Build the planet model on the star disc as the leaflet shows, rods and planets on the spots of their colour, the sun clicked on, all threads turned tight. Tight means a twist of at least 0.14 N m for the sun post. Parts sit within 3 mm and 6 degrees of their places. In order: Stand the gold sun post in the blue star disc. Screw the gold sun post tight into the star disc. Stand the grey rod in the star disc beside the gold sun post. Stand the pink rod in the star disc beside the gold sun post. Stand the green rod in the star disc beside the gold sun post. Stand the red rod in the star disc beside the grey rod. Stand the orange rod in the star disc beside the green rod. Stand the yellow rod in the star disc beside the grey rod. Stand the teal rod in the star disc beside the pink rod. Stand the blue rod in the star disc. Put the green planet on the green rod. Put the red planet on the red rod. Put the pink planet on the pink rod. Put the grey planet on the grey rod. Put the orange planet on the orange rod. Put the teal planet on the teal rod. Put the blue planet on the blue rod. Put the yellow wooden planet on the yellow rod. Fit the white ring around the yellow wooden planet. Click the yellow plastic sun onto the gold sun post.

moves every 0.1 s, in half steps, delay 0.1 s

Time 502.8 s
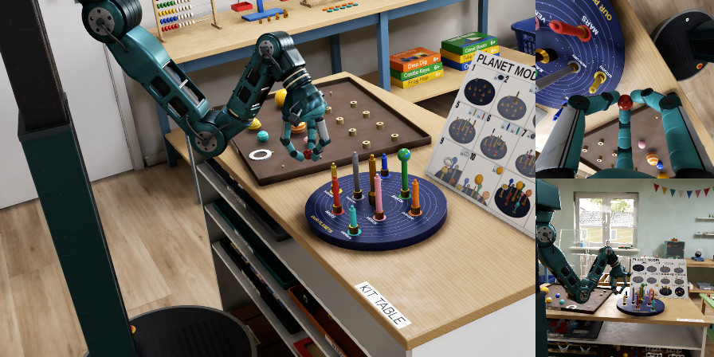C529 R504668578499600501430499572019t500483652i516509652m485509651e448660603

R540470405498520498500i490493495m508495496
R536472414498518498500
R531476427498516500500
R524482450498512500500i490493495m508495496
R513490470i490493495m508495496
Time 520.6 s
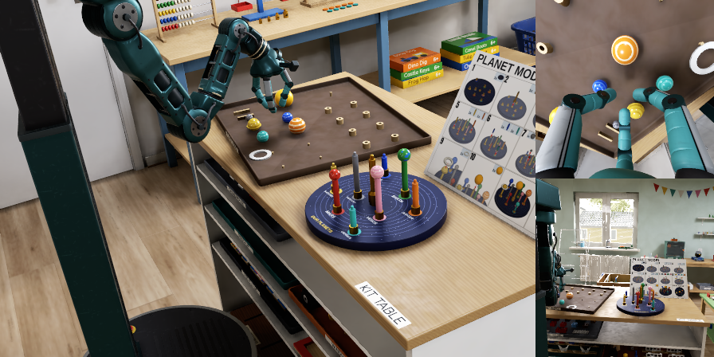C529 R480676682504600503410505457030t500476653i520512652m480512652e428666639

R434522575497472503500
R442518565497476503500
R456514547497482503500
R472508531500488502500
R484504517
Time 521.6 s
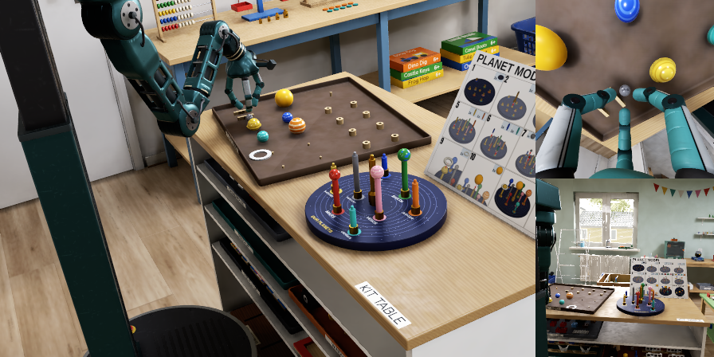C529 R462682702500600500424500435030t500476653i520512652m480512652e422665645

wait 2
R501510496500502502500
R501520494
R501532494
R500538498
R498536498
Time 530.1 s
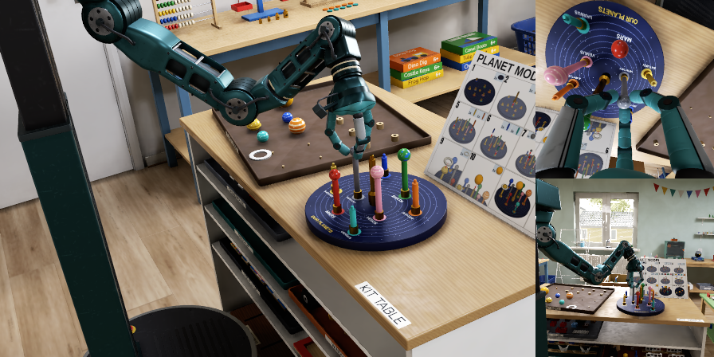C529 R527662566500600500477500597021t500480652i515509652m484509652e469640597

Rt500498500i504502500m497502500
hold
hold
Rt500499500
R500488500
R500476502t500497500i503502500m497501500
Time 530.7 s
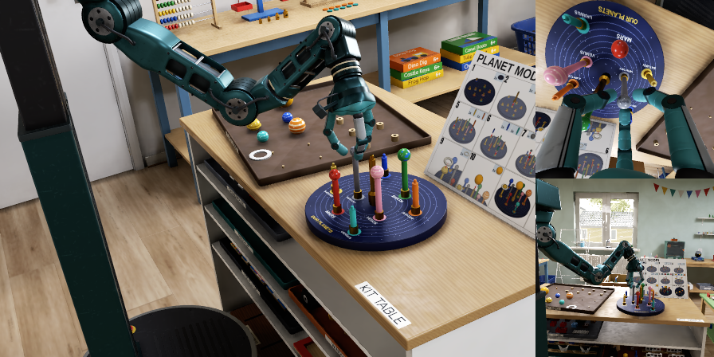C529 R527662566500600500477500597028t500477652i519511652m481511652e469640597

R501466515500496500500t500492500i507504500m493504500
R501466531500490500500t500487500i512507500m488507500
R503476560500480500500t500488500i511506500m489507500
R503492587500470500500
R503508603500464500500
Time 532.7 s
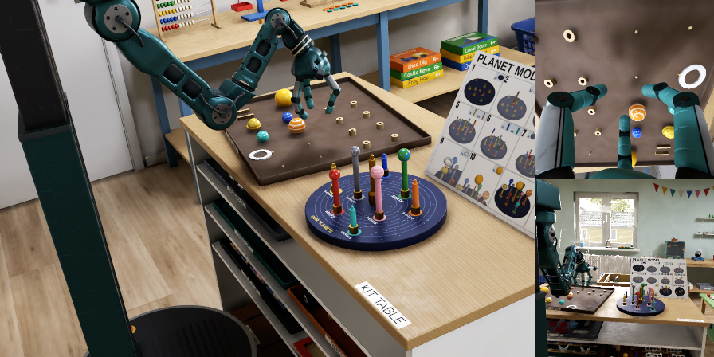C529 R508672654500600499403500525059t500462652i533519652m467519652e447658636

R453518561502474500500
R466514541502480500500
R480508524502488500500
R491504514500494500500
R496502507
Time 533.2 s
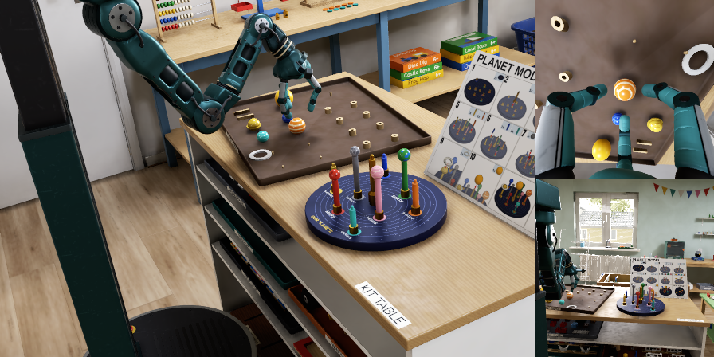C529 R497676669500600500400500503059t500462652i533519652m467519652e439661640

R500500502
hold
hold
hold
R500512500
R500526500502500502500
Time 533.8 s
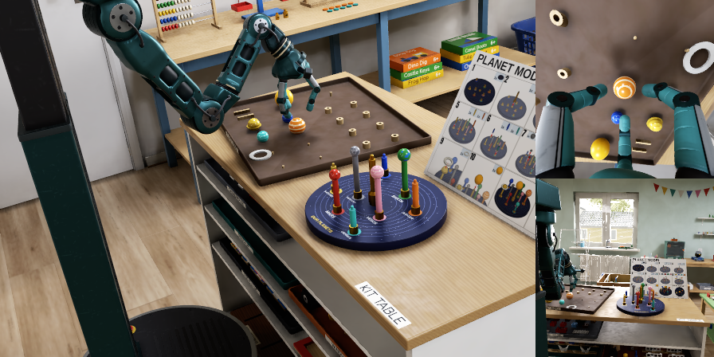C529 R497676670500600500400500502059t500462652i533519652m467519652e438661640

R500544500
R500554500
R498548500
R498530500
R500514500
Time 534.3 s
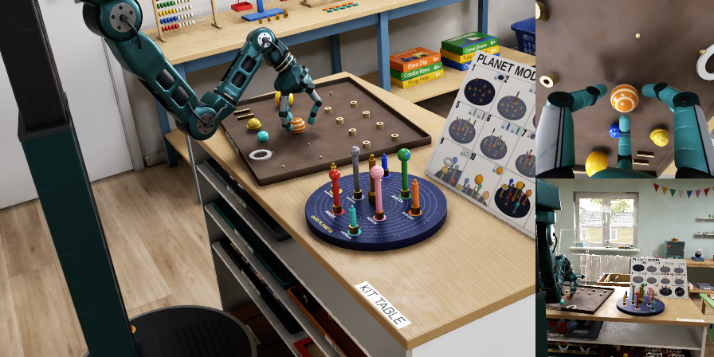C529 R497687670499600500400499502059t500462652i533519652m467519652e434664637

hold
R500500500
Rt500502500i498499500m502499500
Rt500508500i493496500m507496500
Rt500511500i490494500m510494500
Rt500505500i497498500m504498500
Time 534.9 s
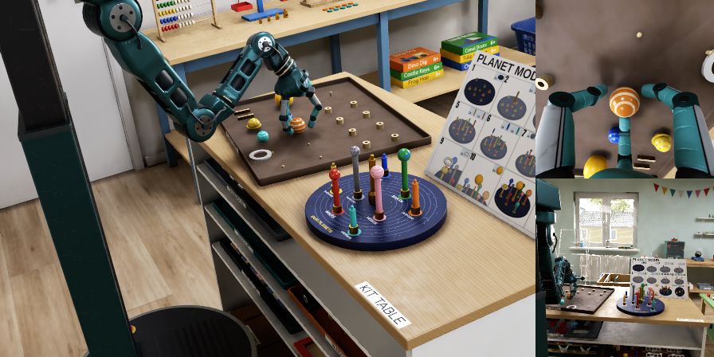C529 R497689670499600500400499502054t500465652i531518652m469518652e434664636

Rt500504499i494497498m506496498
Rt500509497i488493495m512493495
Rt500515494i481489491m519489491
Ri482490492m517490492
R500498500
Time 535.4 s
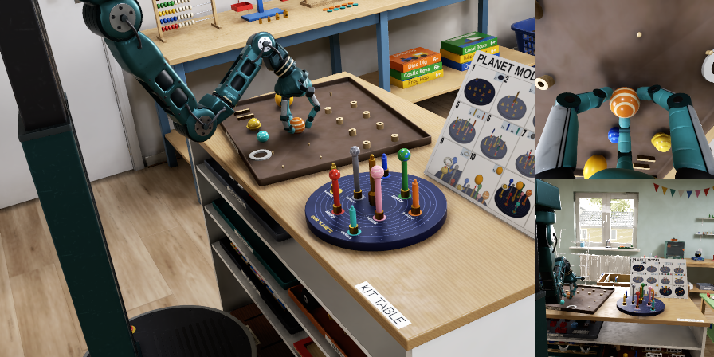C529 R497689670499600500400499502040t500471652i525514651m476514651e434664636

R500494500i483490493
R500486500
R500480500
R503474497
R508464483500502500500
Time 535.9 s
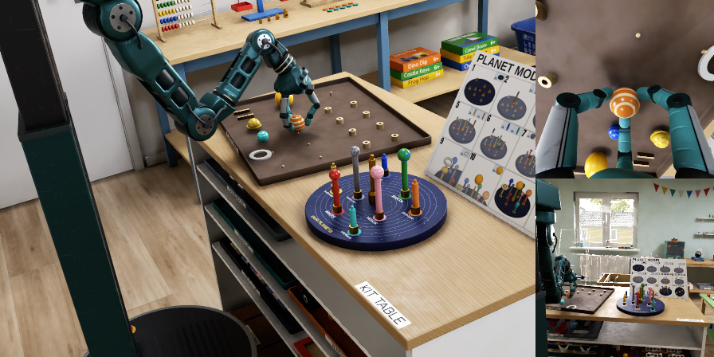C529 R496686670499600500400499502040t500472652i525514651m476514651e435664637

R516456465500506500500
R529456437500510500500
R538460416500514500500
R542466407500514500500
R544470405498514500500
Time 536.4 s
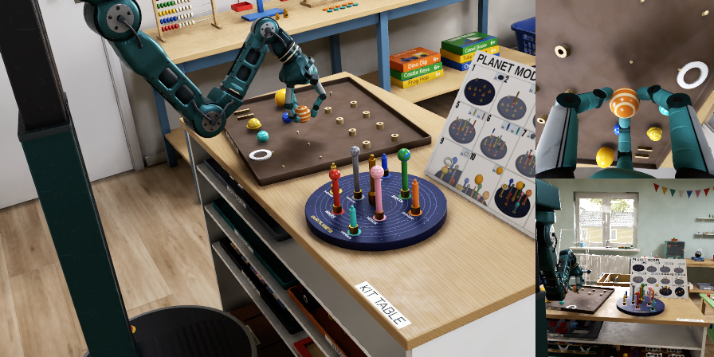C529 R502676658500600501400500509039t500472652i524514651m476514651e441662635

R545474404498516500500
R545476404500516500500
R545478404500514500500
R545478404498514500500
R545478404498514500500
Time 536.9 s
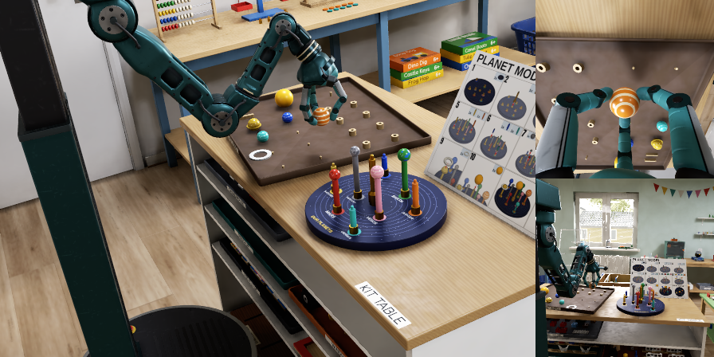C529 R514669632500600501402499522039t500472652i524514651m476514651e451658625

R545476404500516500500
R545476404500516500500
R545476404498516500500
R543478403498514500500i484489493m516490493
R543478403500514498500i484489493
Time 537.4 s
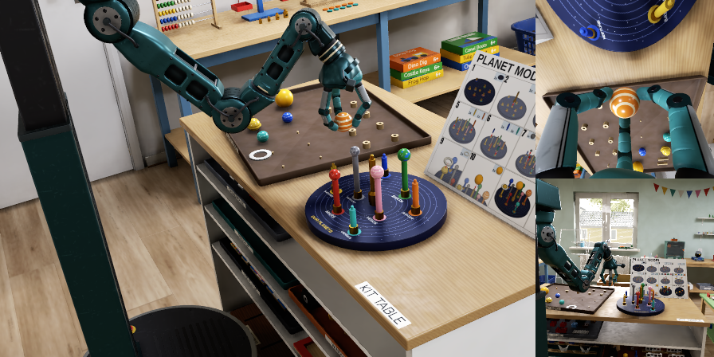C529 R526663606499600501407499536039t500472652i524514651m476514651e462650613

R545476404500514498500i484489493
R545476404498516498500i484489493
R545476404498516500500i484489493
R545476404498516500500i484489493
R545478404498514498500i484489493
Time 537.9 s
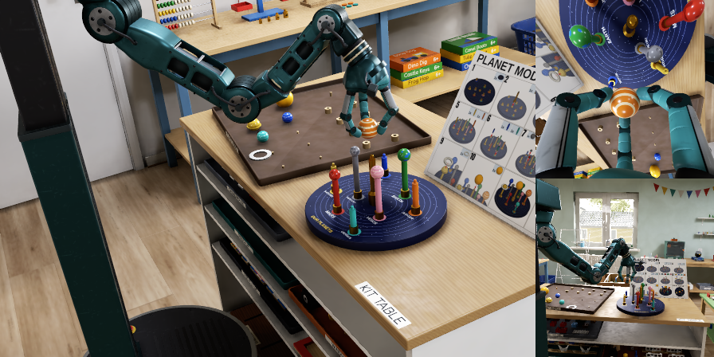C529 R538657581499600501412499548039t500472652i525514651m476514651e471639600

R543480403498514498500i484489493
R545482404500516498500i484489493m515491494
R544484405500516498500i484488492m514491494
R540494415498514498500i484488492
R534502430498510500500i484488493
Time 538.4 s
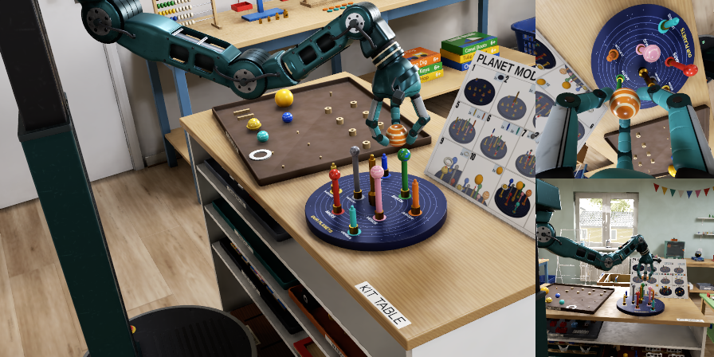C529 R549652555499600502420498560038t500472651i524514651m477513651e478619586

R522512456498506500500i484488493
R511514478498504498500i484488493
R505514495i484488492
Ri484488492
Ri484488492
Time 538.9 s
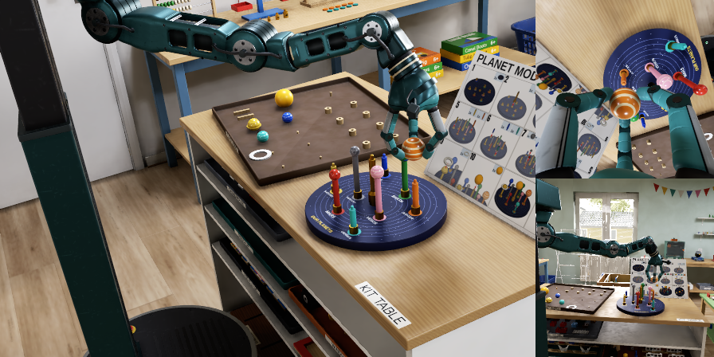C529 R554654544499600501423499564038t500472651i524514651m477513651e481604581

Ri484488492m514491494
Ri484487492
Ri484487492m514491494
Ri484487492m514491494
Ri484487492m514491494
Ri485487492m514491494
R500500500i485487492m514491494
R500516500i485487492m514491494
R500536500i485487492m514491494
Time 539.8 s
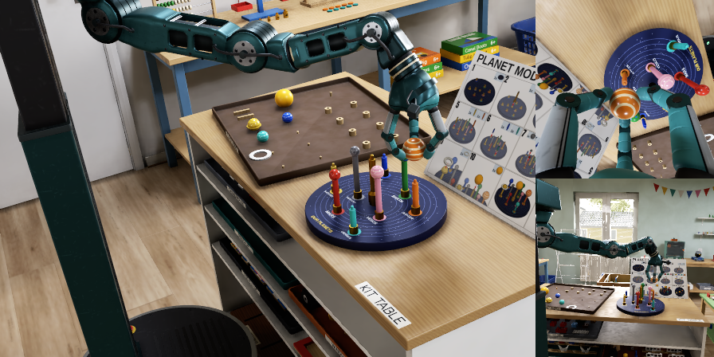C529 R554655544500600501423499564038t500472651i524514651m477513651e481605581

R500548500i485487492m514491494
R500544500i485487492m514491494
R500532500i485486492m514491494
R500520500i485486492m514491494
R502512500i485486492m514491494
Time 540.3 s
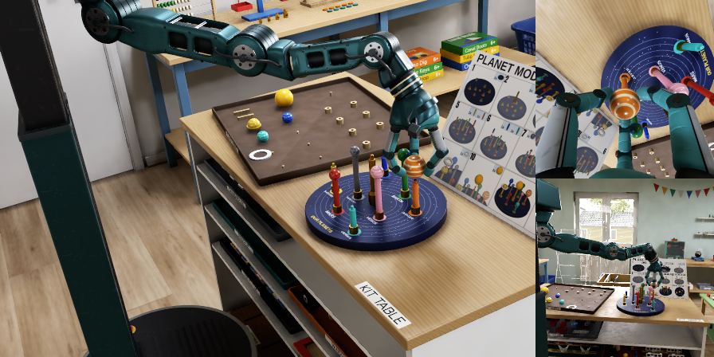C529 R554665544499600501423499564038t500472651i524514651m477513651e480607581

R500510500i485486492m514491494
R500506500i485486492m514491494
Ri485486492m513491494
Ri485486492m513491494
Ri485486492m513491494
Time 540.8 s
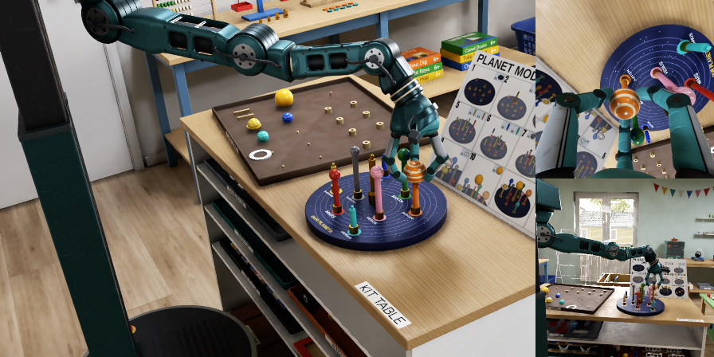C529 R554667544500600501423499564038t500472651i524514651m477513651e480606581

R500500500t500511496i487489494m511493496
Rt500504499i495495498m504497499
Rt500499500i501500500m499500500
Rt500499500
Rt500498500i501501500m499501500
Rt500498500i501501500m498501500
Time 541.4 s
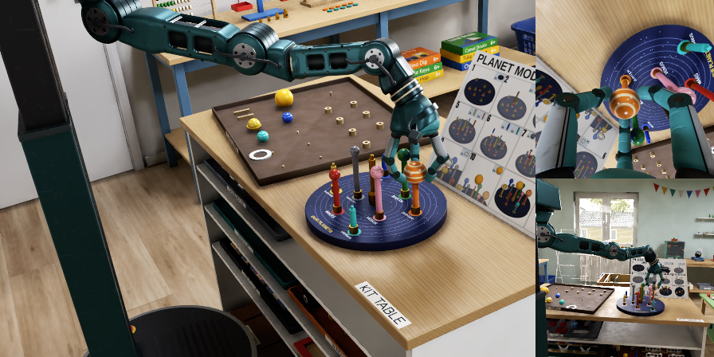C529 R554667544500600501423499564042t500470652i526515652m475514652e480606581

Rt500497500i503502500m497502500
Ri502501500
Ri502501500m497502500
Rt500498500i502501500m497502500
R500498500
R500488500
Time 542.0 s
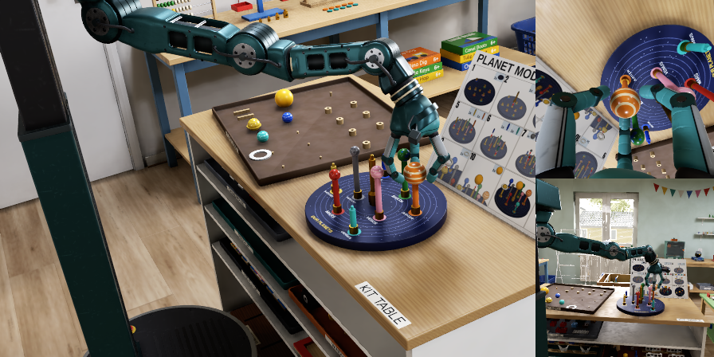C529 R554667544500600501423499564051t500466652i529517652m471517652e480606581

R500474500t500501501i499499501m501499501
R499452506t500501500i498499500m502499500
R494434515500498500500t500506499i492495498m508495498
R487440538500492500500t500501500i499500500m501500500
R476460562500490500500t500506499i493496498m507496498
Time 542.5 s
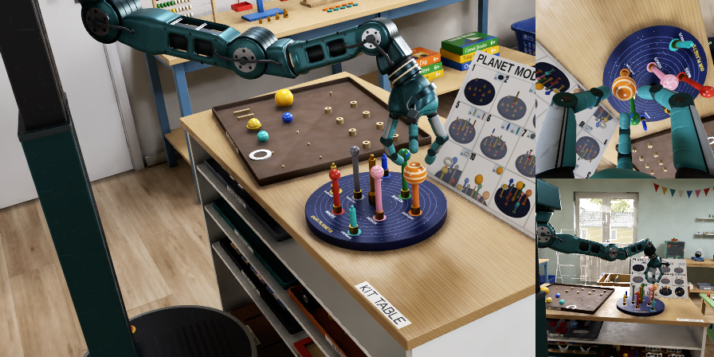C529 R554656546500600501423500563044t500469652i526515651m474515651e480608582

R467482583500486500500t500499501i502501501m498501501
R462496596500484502500t500500501
R458508603500484502500
R456516605502484502500
R454522604502484502500
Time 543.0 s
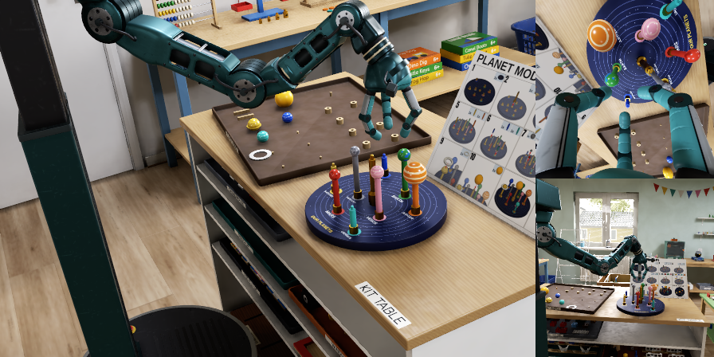C529 R545653569501600500415501553045t500469653i527515652m473515652e476629592

R454524604502484502500
R452524602502484502500
R449524599502484502500
R445526598502482502500
R443526596500482502500
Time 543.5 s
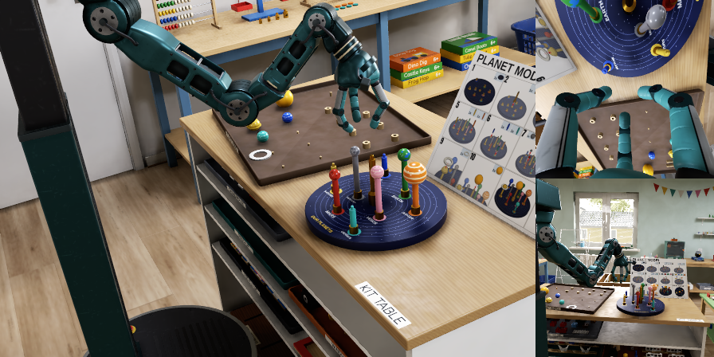C529 R531659596501600500408501539045t500469653i527516652m473515652e467644606

R442526593500484502500
R440526593502484502500
R436526592502484502500
R432524589500484500500
R431526585500484500500
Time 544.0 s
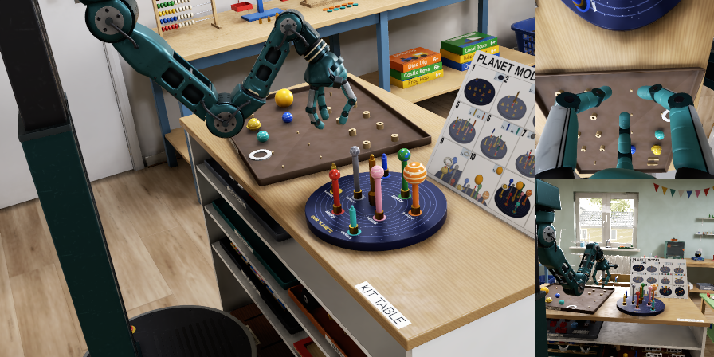C529 R515666620500600500403500525045t500469653i527516652m473515652e455656619

R429526584502484502500
R426526582502484502500
R424526579502484502500
R421526576500484502500
R419526576500484500500
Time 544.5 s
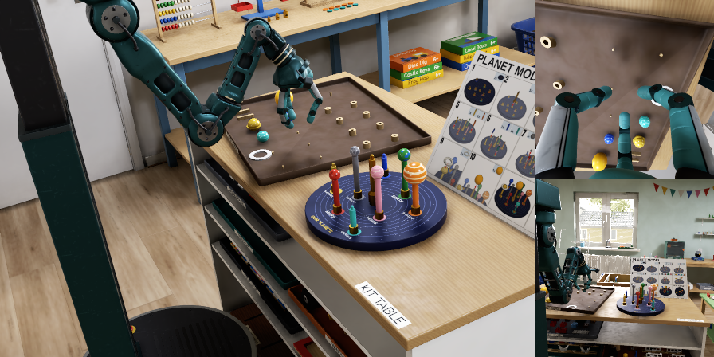C529 R496672642500600500401500510045t500469653i527516652m473515652e440664627

R420526572502484500500
R423526569502484502500
R434522557500486502500
R449516542500490502500
R468510525
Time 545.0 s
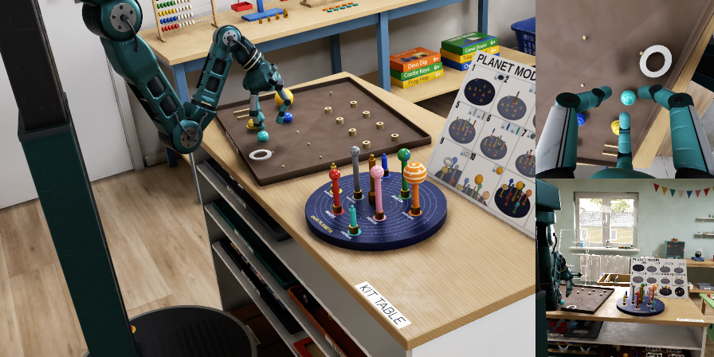C529 R476679659501600499400501497045t500469653i527516652m473515652e424669630

R482506514502496500500
R492504506
hold
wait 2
R500510502
R500522502500500502500
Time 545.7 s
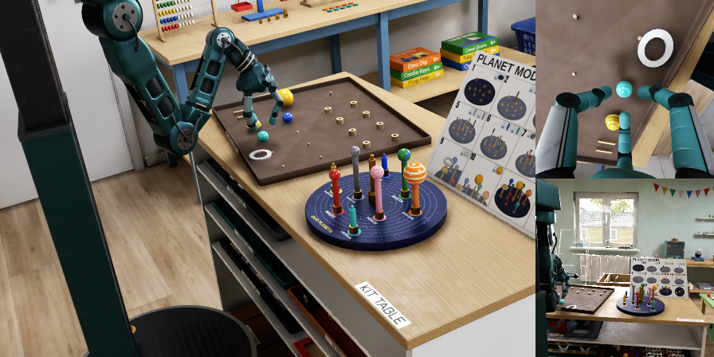C529 R473680662500600500400500494045t500469653i527516652m473515652e421670630

R500536502
R500544500
R500540500
R500526500
R500512500
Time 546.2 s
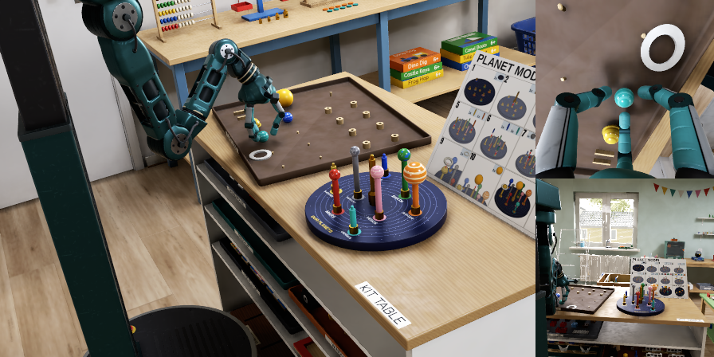C529 R473689663499600500400499494045t500469653i527516652m473515652e417671626

hold
hold
Rt500504499i498499500m502499500
Rt500510499i493496500m507496500
Rt500512499i490494500m510494500
Rt500501500i498499500m502499500
